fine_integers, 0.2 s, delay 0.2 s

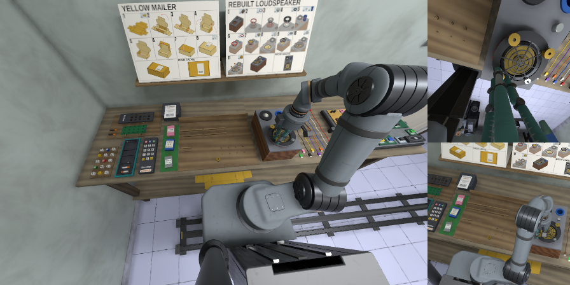R 375 -212 993, -1 0 -100, 88 -48 -1, 22. Base. Camera 7 162 1614, 52 -5 -85, -10 -100 0
37515,-21225,99291,-26958,-16020,130,2238,0,0,0

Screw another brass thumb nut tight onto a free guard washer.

37714,-21245,99290,-31321,-2831,175,1288,-2,-18,0
